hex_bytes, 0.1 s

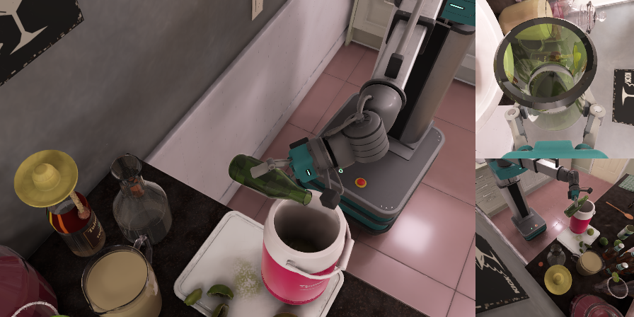R 33 676 427, -91 35 -24, -37 -93 2, 52. Camera 980, -1 82 58, 100 1 0

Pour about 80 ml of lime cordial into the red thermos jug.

80980C7F47FE7DE76A653
